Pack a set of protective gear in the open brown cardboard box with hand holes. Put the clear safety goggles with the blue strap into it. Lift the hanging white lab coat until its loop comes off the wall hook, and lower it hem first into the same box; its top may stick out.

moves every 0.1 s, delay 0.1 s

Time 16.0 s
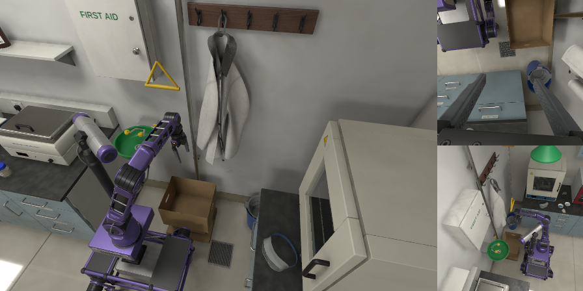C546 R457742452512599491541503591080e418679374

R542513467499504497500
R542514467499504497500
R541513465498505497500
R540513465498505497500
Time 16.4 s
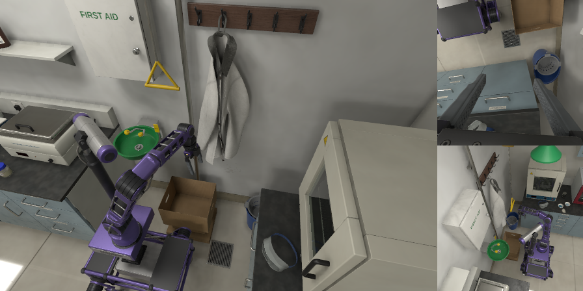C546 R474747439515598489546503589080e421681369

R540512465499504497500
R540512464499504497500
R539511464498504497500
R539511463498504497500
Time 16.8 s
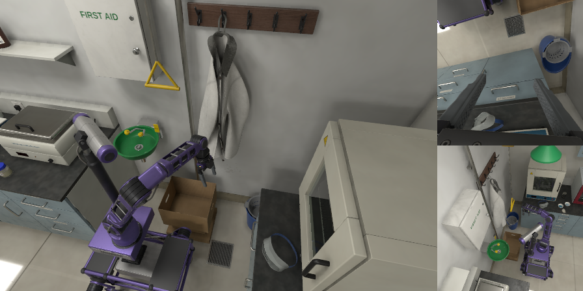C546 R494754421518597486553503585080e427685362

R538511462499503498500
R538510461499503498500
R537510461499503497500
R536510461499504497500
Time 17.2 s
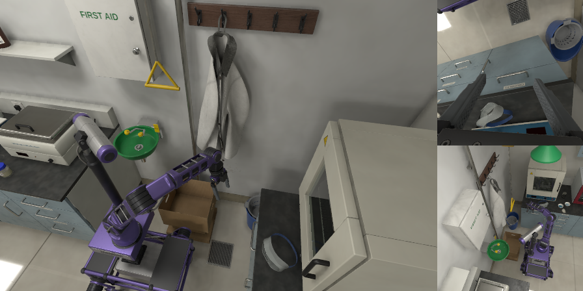C546 R509758407520597483556503583080e431689358

R536509459498504497500
R535509459498503498500
R534508459499503498500
R534508458499503497500
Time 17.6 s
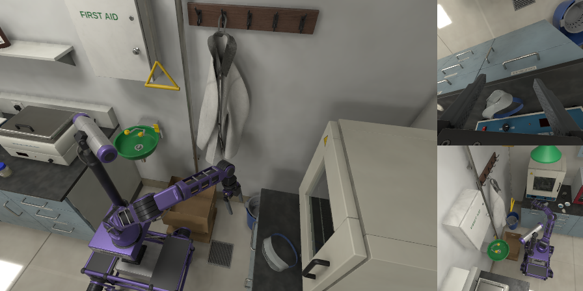C546 R524762389522595480561502579080e437694353

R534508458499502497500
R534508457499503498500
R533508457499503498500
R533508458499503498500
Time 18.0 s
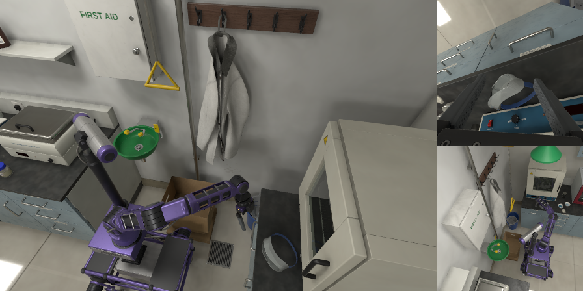C546 R540766371524595478564501577080e444702348

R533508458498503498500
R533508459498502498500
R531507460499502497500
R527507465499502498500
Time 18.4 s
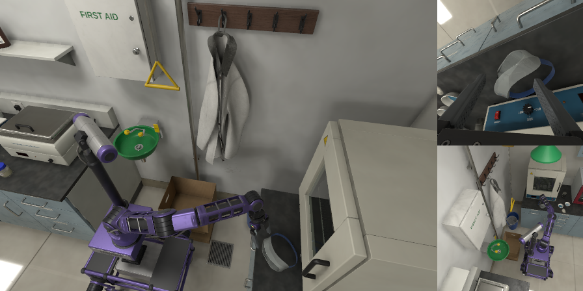C546 R556769350526594476568501574080e455717348

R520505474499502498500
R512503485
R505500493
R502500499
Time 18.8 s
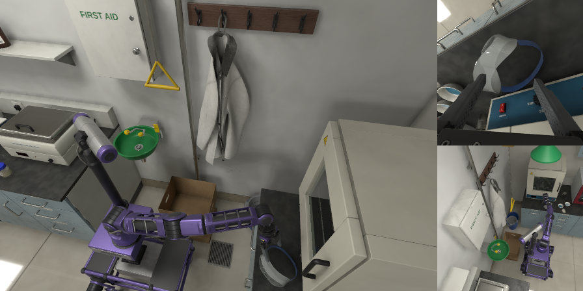C546 R563771340527593475569500572080e459724350

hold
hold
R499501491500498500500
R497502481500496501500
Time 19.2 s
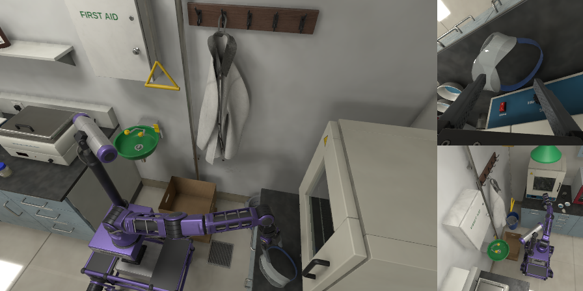C546 R564771340527593475569500573080e460724351

R495504471501494501500
R495506467501492501500
R496510468501493502500
R499515477501495501500
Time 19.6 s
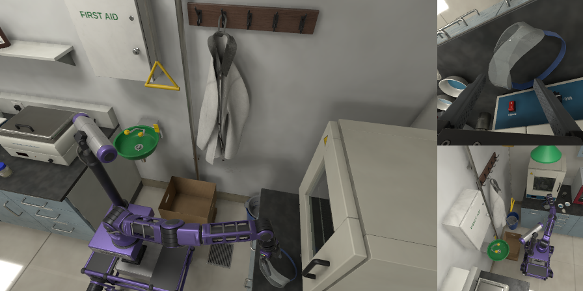C546 R562774325527594479561500580080e457726341

R502519485
R504521491
R506522496
R506522496
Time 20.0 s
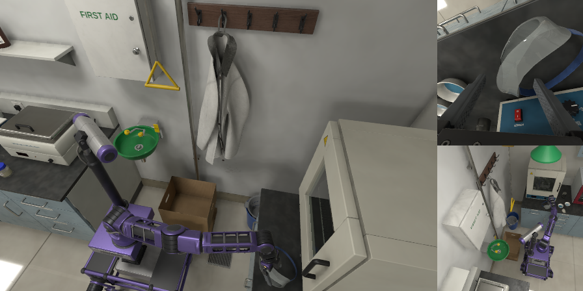C546 R563783321528594480559500581080e458731339

R505519497
R504516497
R502508497500500500500
hold
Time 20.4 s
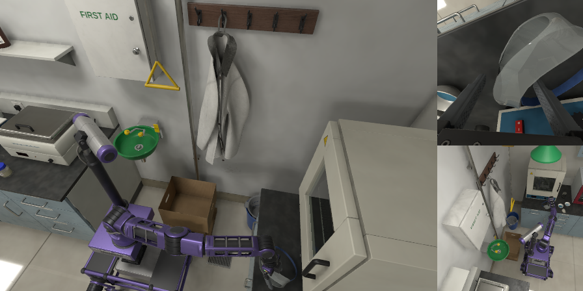C546 R565790319528594480559500581080e460735339

hold
R500500501500500500497
hold
R500500500500500500497
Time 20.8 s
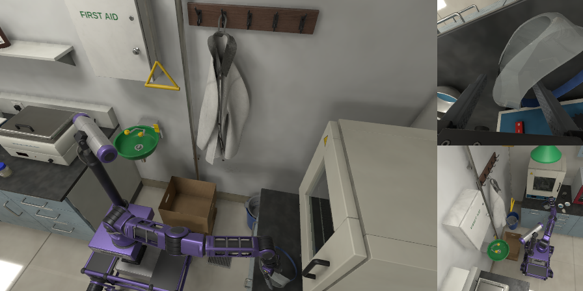C546 R565790320528594480559500581077e460735339

hold
R500500500500500500497
R500500500
R500500500500500500497
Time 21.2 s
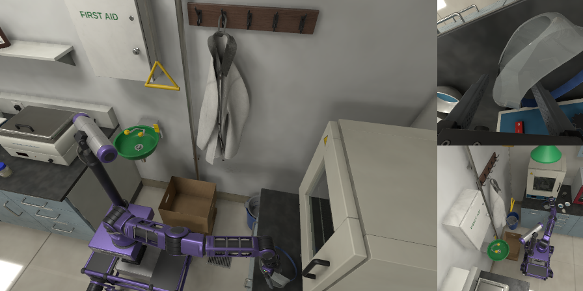C546 R565790319528594480559500581071e460735339

hold
R500500500500500500497
hold
R500500500500500500497
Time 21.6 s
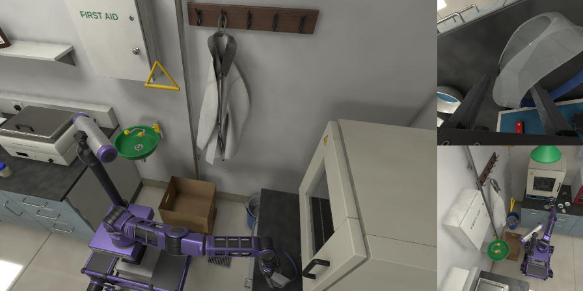C546 R565790319528594480559500581065e460735339

hold
R500500500500500500497
hold
R500500500500500500497
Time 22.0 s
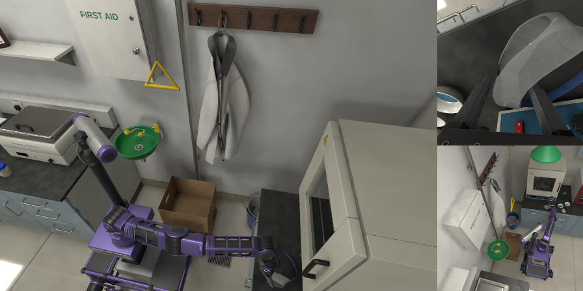C546 R565790319528594480559500581059e460735339

hold
R500500500500500500497
hold
R500500500500500500497
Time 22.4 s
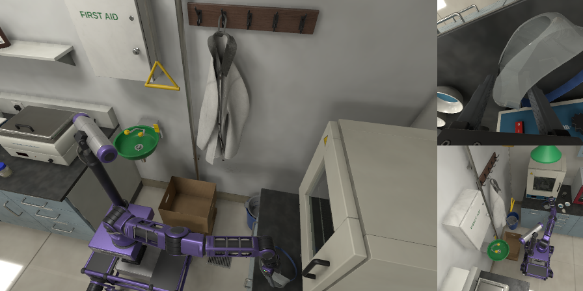C546 R565790319528594480559500581053e460735339

hold
R500500500500500500497
hold
R500500500500500500497
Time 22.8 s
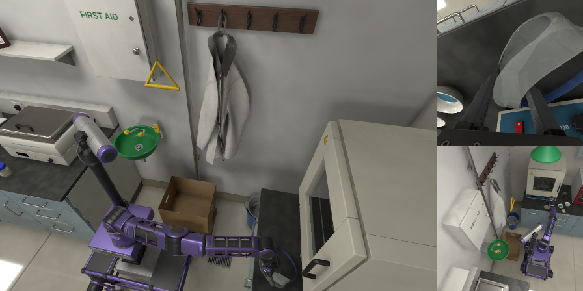C546 R565790319528594480559500581047e460735339

hold
R500500500500500500497
hold
R500500500500500500497
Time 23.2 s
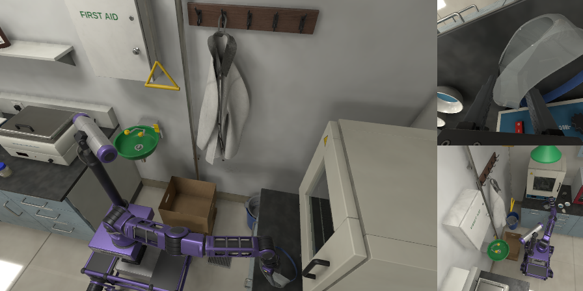C546 R565790320528594480559500581044e460735339

hold
R500500500500500501497
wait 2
R496491502
R492481504
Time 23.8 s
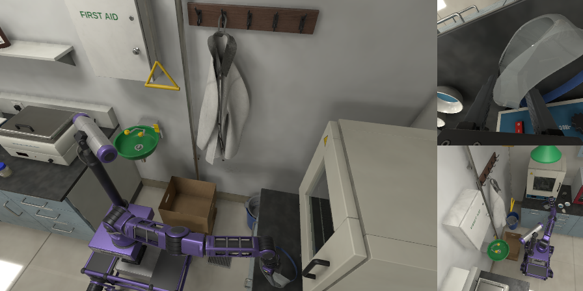C546 R565790320527594480559500581044e459734339

R489472505500500500497
R489470506500500500500
R490475506
R494484504
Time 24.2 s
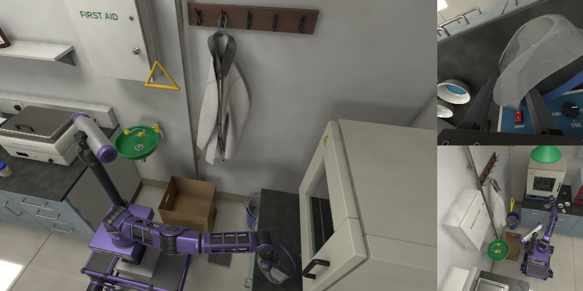C546 R561780322528594480559500581044e456727337

R498493502
R499497501
hold
hold
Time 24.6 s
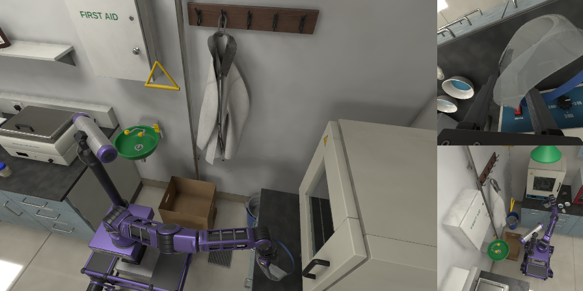C546 R559775323528594480559500581044e454724337

R494500509500499500500
R486501521500498501500e485479494
R478501531501496501500
R473503540501495502500
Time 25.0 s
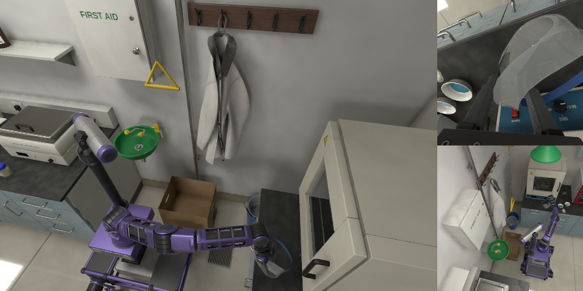C546 R556775327527594480558501582044e451720336

R469502544501495502500
R469502547501495502500
R469502546501494502500
R469503546501494503500
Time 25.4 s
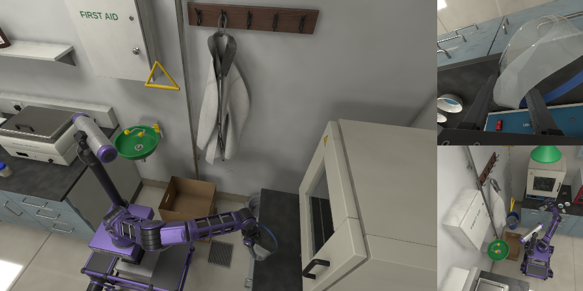C546 R543777346527595483551501586043e441708334

R468504545501495503500
R468506546501495502500
R467508545501494502500
R467510543501495502500
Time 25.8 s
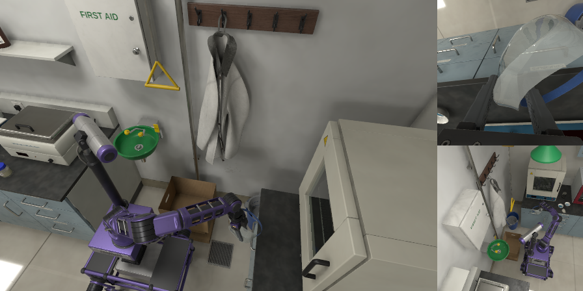C546 R527779368525596486543502590043e434698338

R467511543502495502500
R466514543501495503500
R466516541501495503500
R467518541501495502500
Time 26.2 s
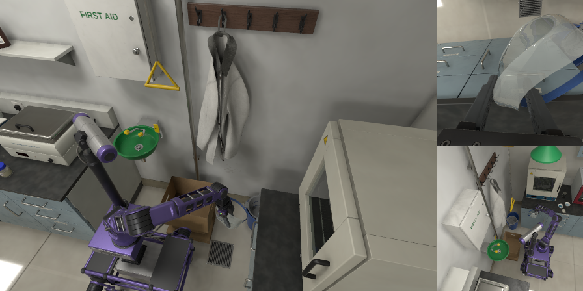C546 R514784384523597488536502593043e432694342

R466520539501495502500
R466522539501494502500
R466523536501495502500
R466524536501495502500
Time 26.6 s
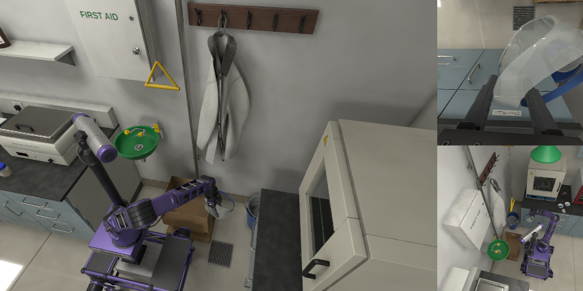C546 R499793402522597491529502596043e433693348

R465525536501495502500
R465526535501495502500
R466526535501495502500
R466526536501496502500
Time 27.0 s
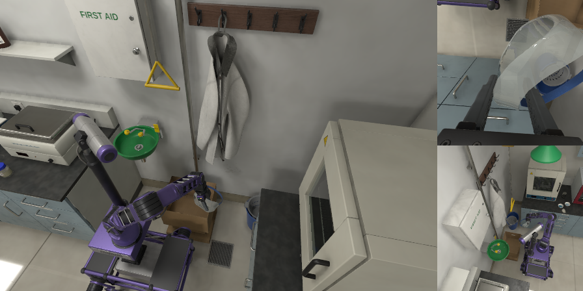C546 R482805419520598494521502598043e439694358

R465526536501496502500
R465525535501495502500
R465525535501495502500
R466525535501495502500
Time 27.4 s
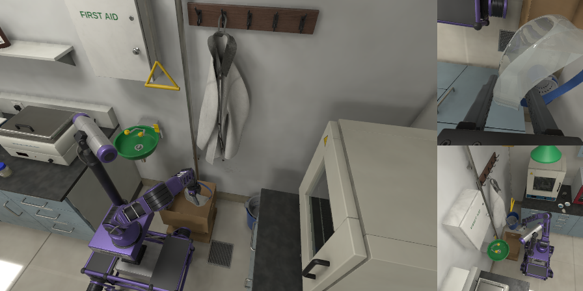C546 R468815433518598495515502599043e444697368

R465526536501495502500
R465526536501495502500
R466526535501495502500
R467527534501496502500
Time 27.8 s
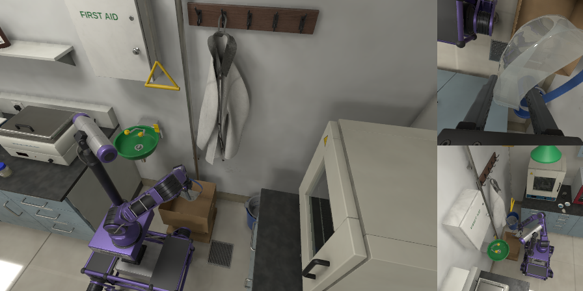C546 R453827448515599497507502600043e450705385

R468531532501496501500
R469535529501495501500
R472539525501496502500
R475543522500496502500
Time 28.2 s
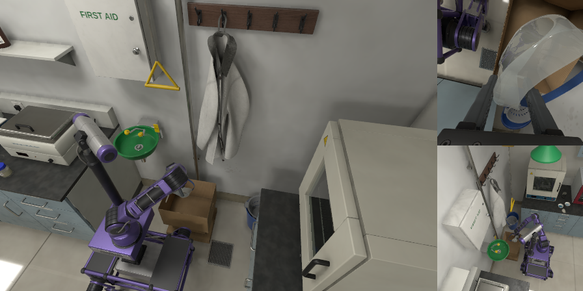C546 R438841462514599499500501600043e453716404

R479547518501496501500
R482550513501497501500
R485551510501498501500e500543526
R487552508501498500500e499546523
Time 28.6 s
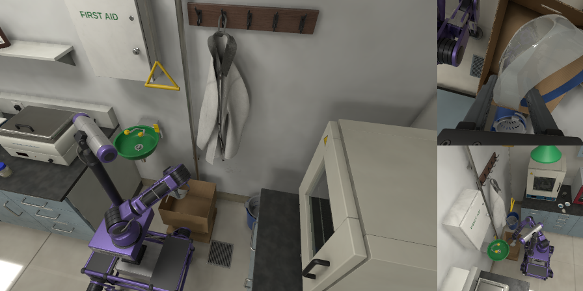C546 R428865470511599500495501600043e453738423

R488552506501498500500
R490552505501498501500
R493551504501498501500
R495550503
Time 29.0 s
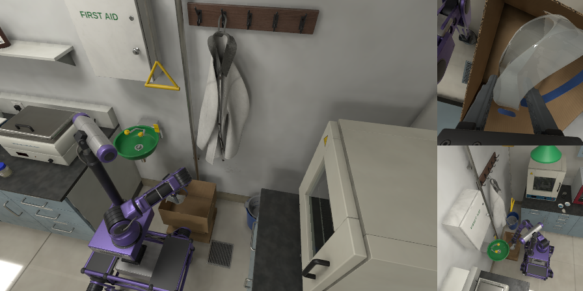C546 R423885473511599500492500600043e451753429

R497549502
R499549501e491543506
R500548500e492543501
R500548500
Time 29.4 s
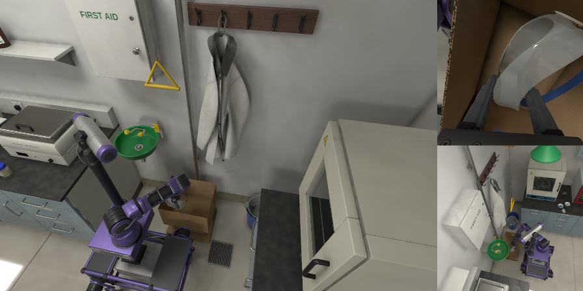C546 R422910474510599501492500600043e447777434

R500548501
R501547500
R500541500
R500533500
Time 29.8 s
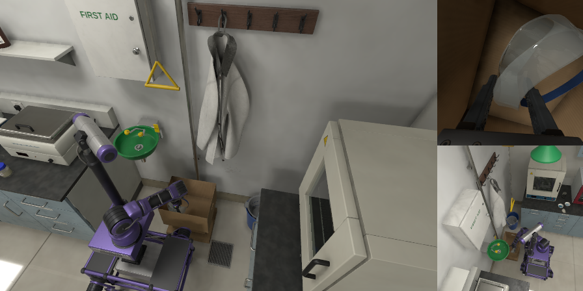C546 R422929474510599501492500600043e441791434

R500524500
R501518500
R500515500e490512502
R499515500e487510506
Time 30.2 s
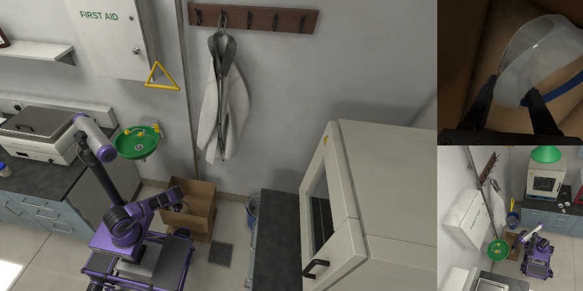C546 R422941474510599501491500600043e436801434

R500514501e488510504
R500512500
R501506500
hold
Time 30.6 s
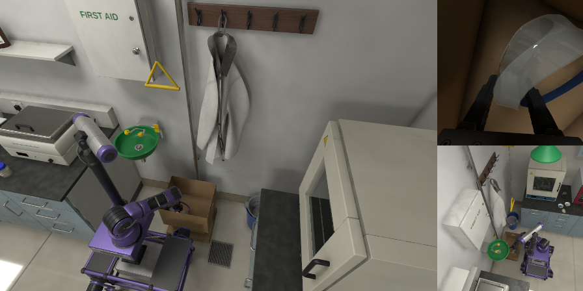C546 R422947474510599502492499600044e431806435

R500501499
hold
R499501499498500500490
R499503499498500500490
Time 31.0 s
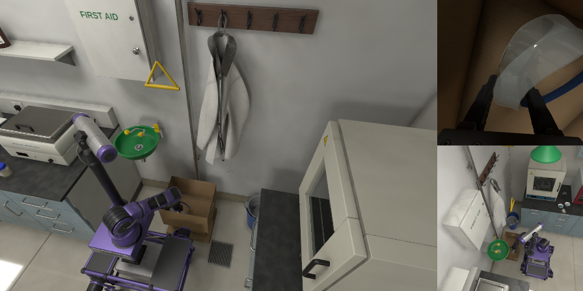C546 R422948474511599503491498600043e431806435

R499504499498500501525e495503502
R499504498
hold
R500500499499500500500
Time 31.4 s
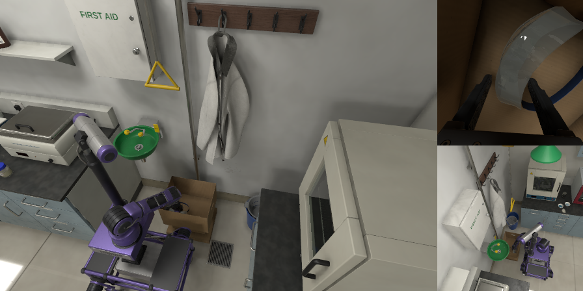C546 R422949474510599502491499600067e429807436

hold
hold
R500499500
R500495500e500495500
R500488500e500488500
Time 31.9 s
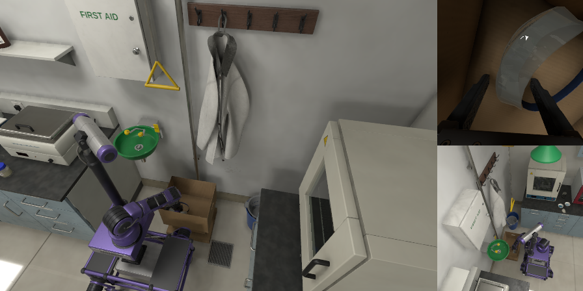C546 R422949474510599501491500600068e429807436

R500481500e501481500
R500476499e503476501
R500476499e502476501
R500478500e500479500
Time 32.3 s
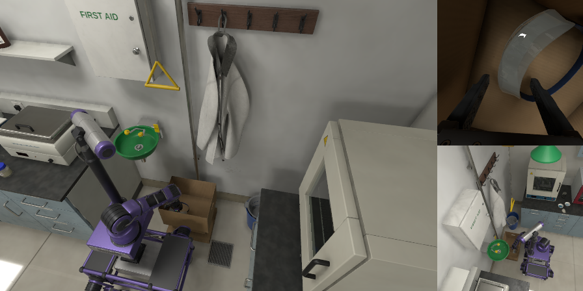C546 R422941474510599501491500600068e430799436

R500478500e500479500
R500478500e500478500
R500479500e500479500
R500482500e499482500
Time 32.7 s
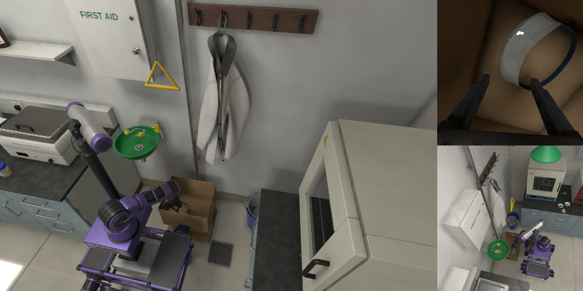C546 R422929474510599501491500600068e430786436

R500487500e496487498
R500494500
hold
hold
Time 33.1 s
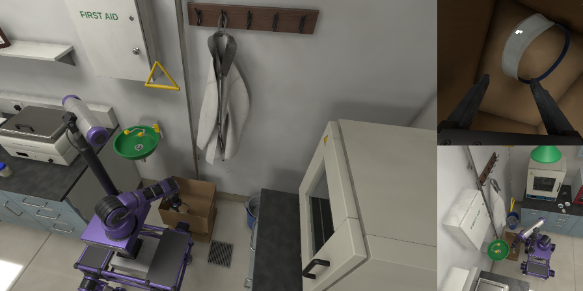C546 R422925474510599501491500600068e429783435

hold
hold
R500488500
R499475500
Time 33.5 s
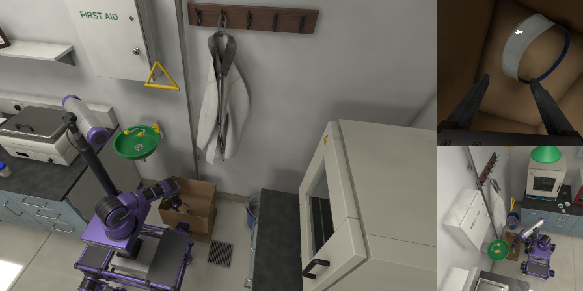C546 R422925474510599501491500600068e430781436

R499463500
R499454500
R499448500
R499447500
